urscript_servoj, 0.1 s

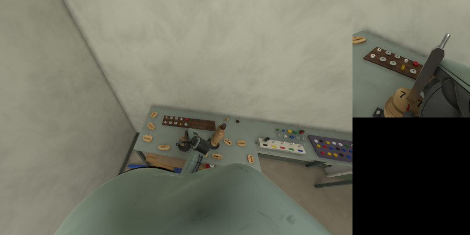R joints 70 -7 121 25 -82 -10, 330 -338 110, 22 18 -96, 63 -78 0, 22, tips 22 28 129, 22 85 130, 8 54 77, -14 52 68. Torso joints 695. Base. Head -40 54. Camera 87 -47 886, 46 -38 -81, -64 -77 0
servoj([1.2214, -0.1233, 2.1114, 0.4279, -1.4319, -0.1676])
rq_move(205)
set_thumb([0.022, 0.028, 0.129])
set_index([0.022, 0.085, 0.130])
set_middle([0.008, 0.054, 0.077])
set_ring([-0.014, 0.052, 0.068])
set_torso([0.695])
set_base([0.000, 0.000, 0.0000])
set_head([-0.6909, 0.9357])

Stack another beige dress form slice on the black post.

servoj([1.2221, -0.1292, 2.1072, 0.4272, -1.4213, -0.1723])
rq_move(213)
set_thumb([0.022, 0.030, 0.129])
set_index([0.022, 0.083, 0.129])
set_middle([0.008, 0.053, 0.079])
set_ring([-0.014, 0.051, 0.070])
set_base([0.000, 0.000, 0.0003])
